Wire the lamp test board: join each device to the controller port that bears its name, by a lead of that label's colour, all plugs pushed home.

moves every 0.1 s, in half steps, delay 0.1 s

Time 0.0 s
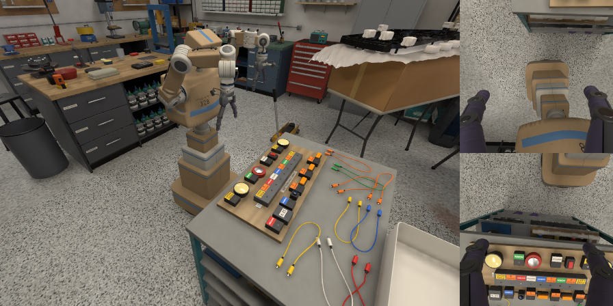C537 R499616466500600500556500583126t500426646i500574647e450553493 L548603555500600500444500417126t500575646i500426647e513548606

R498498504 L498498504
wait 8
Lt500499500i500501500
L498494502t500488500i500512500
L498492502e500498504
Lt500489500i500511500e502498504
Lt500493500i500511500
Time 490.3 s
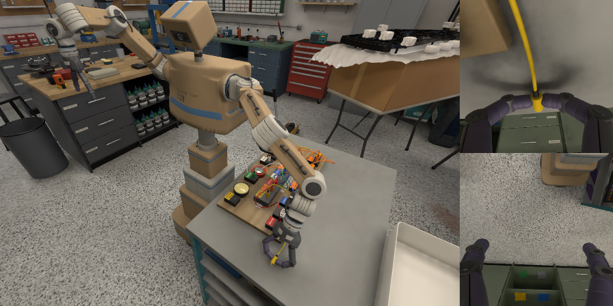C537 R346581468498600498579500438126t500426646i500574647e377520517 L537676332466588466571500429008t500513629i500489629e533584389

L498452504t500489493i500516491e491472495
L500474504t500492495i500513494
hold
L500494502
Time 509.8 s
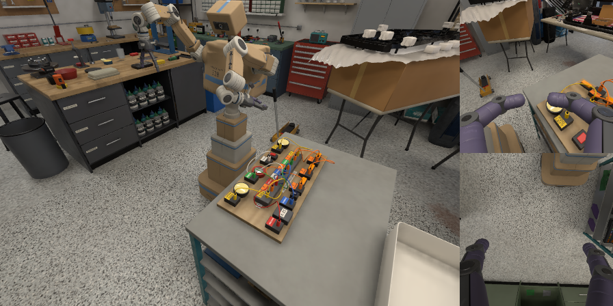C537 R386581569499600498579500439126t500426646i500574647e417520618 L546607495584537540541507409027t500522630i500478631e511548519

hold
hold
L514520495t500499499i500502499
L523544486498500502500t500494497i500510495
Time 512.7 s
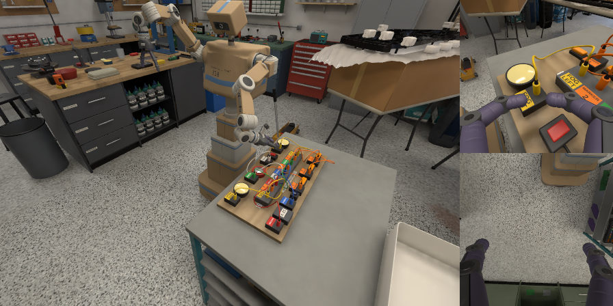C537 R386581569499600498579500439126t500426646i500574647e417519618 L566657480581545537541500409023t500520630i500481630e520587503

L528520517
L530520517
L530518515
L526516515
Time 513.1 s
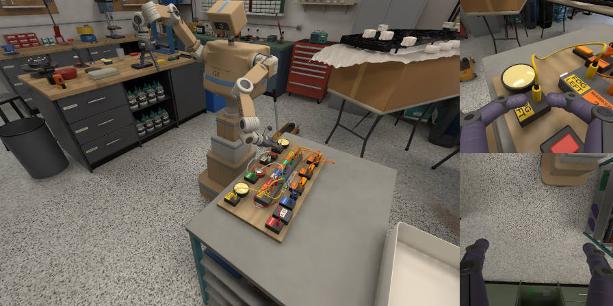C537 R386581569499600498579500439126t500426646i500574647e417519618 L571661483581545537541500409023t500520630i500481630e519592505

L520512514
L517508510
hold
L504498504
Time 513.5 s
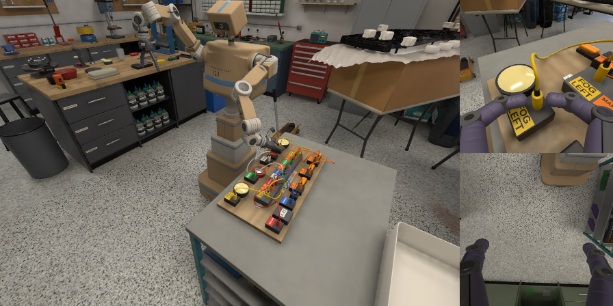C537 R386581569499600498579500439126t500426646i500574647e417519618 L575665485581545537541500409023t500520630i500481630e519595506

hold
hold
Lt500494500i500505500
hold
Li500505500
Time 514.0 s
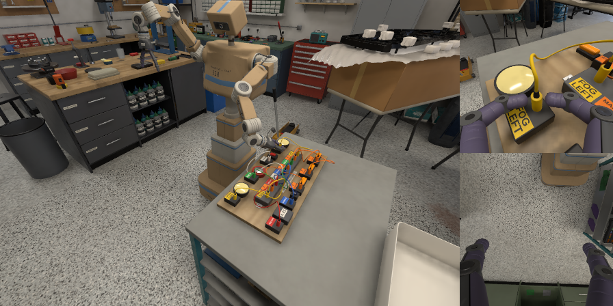C537 R386581569499600498579500439126t500426646i500574647e417519618 L576665485581546537541500409018t500517630i500483631e519596506

Lt500497500i500505500
Lt500502500i500505500
Lt500499498i500505497
Lt500491493i500516489
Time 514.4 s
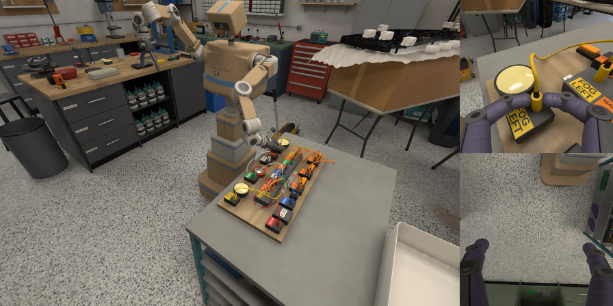C537 R386581569499600498579500439126t500426646i500574647e417519618 L576665485581546537541500409012t500515630i500487631e519596506

Lt500482488i500525481
L502498504t500481487i500526479
L502500504t500481488i500528479
L500504504
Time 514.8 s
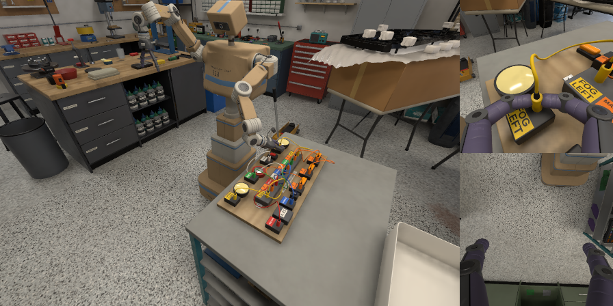C537 R386581569499600498579500439126t500426646i500574647e417519618 L576665485581545537541500409008t500513628i500489629e519596506

L500506502
L500510502i500529478
L500510504
L500512504
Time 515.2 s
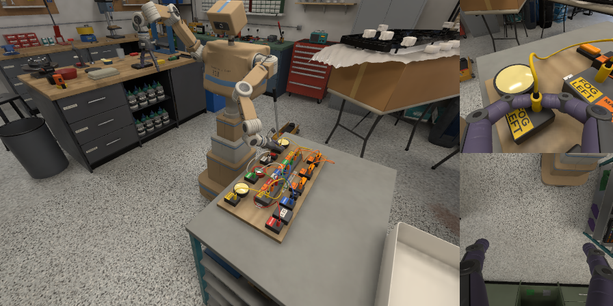C537 R386581570499600498579500439126t500426646i500574647e417520618 L576665485581545537541500409007t500512628i500488630e519596506

L500514504
L500516504
L500520504500500502500
L502498502500500500500
L502498502500500502500
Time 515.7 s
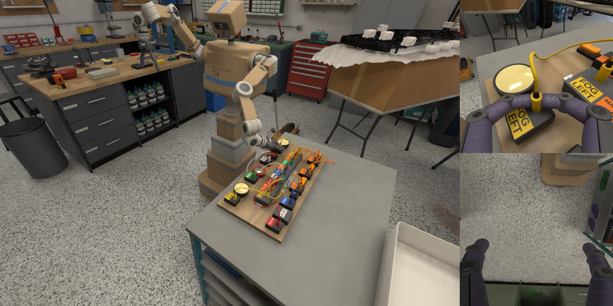C537 R386581570499600498579500439126t500426646i500574647e417520618 L576666485581545537542499409007t500512628i500489629e520596506

hold
hold
hold
hold
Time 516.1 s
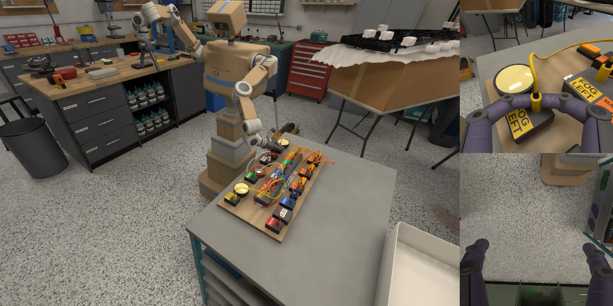C537 R386581570499600498579500439126t500426646i500574647e417520618 L576665485581546537542500409007t500512628i500488630e519596506

L502496502
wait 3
R502500504
hold
hold
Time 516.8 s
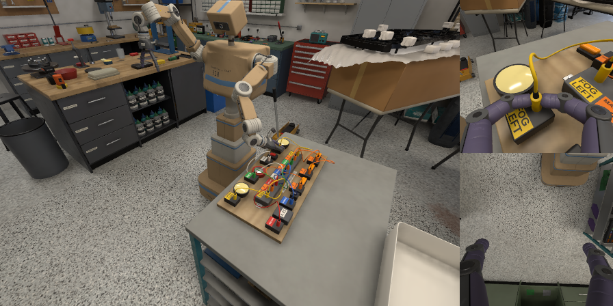C537 R386581569499600498579500439126t500426646i500574647e417520618 L576665485581546537541500409007t500512629i500488630e519596506

hold
Lt500483488i500528478
L502498504t500492495i500516491
L500500504t500501500i500501500
Lt500502500i500498500
Lt500504500i500496500
L502500504500500502500t500509502i500491500
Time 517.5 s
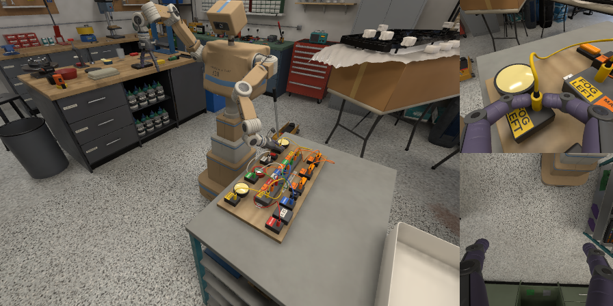C537 R386581569499600498579500439126t500426646i500574647e417520618 L576666485581546537541500409013t500515629i500486630e519596506

Lt500510502i500490500
Lt500505500i500494500
Lt500500499i500498500
hold
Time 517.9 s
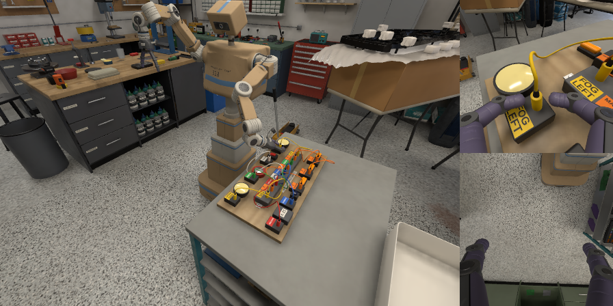C537 R386581569499600498579500439126t500426646i500574647e417520618 L576666485581546537541500409027t500522630i500478630e519596506

Lt500499500
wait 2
L500496502
L498496502
L490486497
L475472491
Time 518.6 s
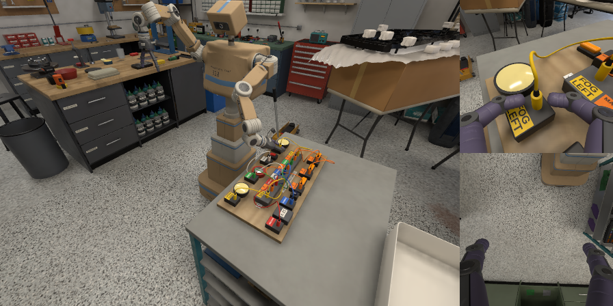C537 R386581569499600498579500439126t500426646i500574647e417520618 L575666485581546537541500409027t500522630i500478630e519596506

L462452486
L454434483
L458416484
L473402491
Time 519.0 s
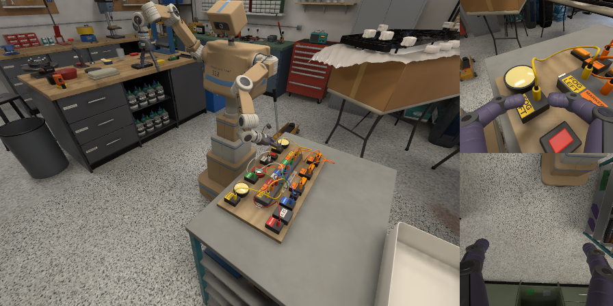C537 R386581569499600498579500439126t500426646i500574647e417520618 L567655481581546536541500409027t500522630i500478630e518588504

L488396499
L496394504
L493396511
L486396518
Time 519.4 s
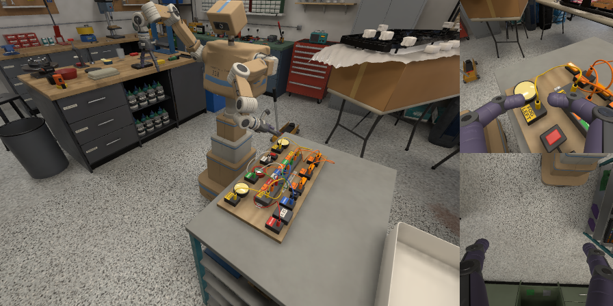C537 R386581569499600498579500439126t500426646i500574647e417519618 L563634480581547536541500409027t500522630i500478630e514574507

L469406531
L454420543
L443432550
L439440554
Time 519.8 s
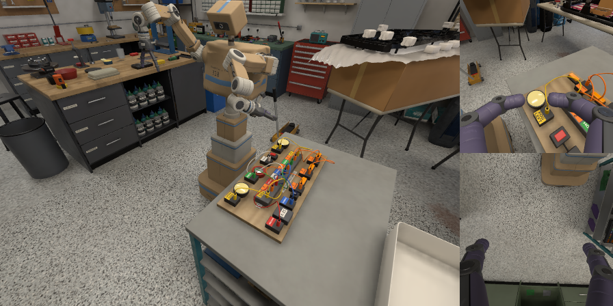C537 R386581569499600498579500439126t500426646i500574647e417519618 L556616486581547536541500409027t500522630i500478630e509560514

L445452550
L458464539
L474478525
hold
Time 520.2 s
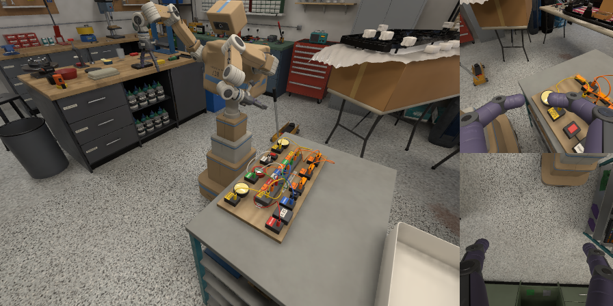C537 R386581570499600498579500439126t500426646i500574647e417520618 L544607494581546536541500409027t500522630i500478630e508547522

L502498504
hold
hold
hold
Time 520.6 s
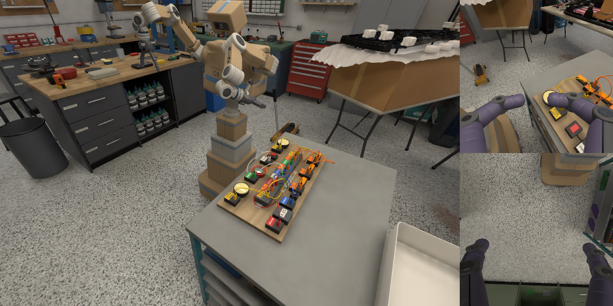C537 R386581569499600498579500439126t500426646i500574647e417520618 L544607495581546537541500409027t500522630i500478630e509545522

hold
L504502502
hold
L504500502
L504498502
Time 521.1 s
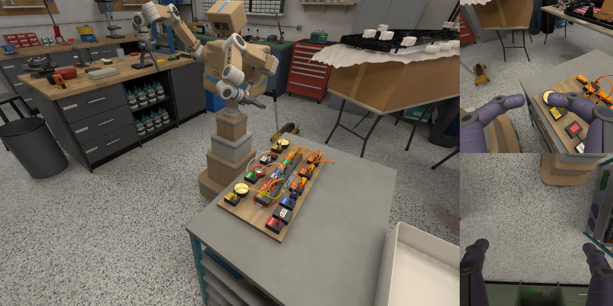C537 R386581570499600498579500439126t500426646i500574647e417520618 L544607495581546537542500409027t500522630i500478630e509545522

hold
hold
hold
hold
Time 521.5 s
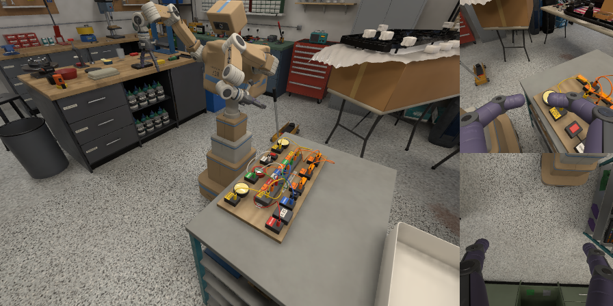C537 R386581570499600498579500439126t500426646i500574647e417520618 L544607495581546537542500409027t500522630i500478630e509546522

hold
hold
hold
hold
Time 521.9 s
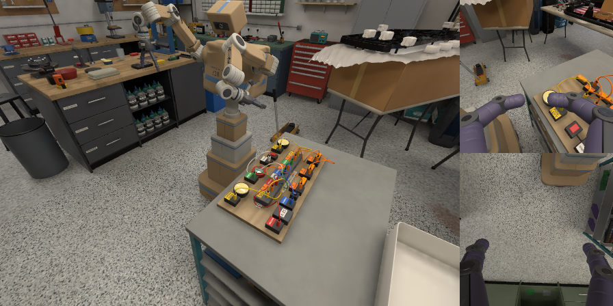C537 R386581570499600498579500439126t500426646i500574647e417520618 L544607495581546537542500409027t500522630i500478630e509546522

done
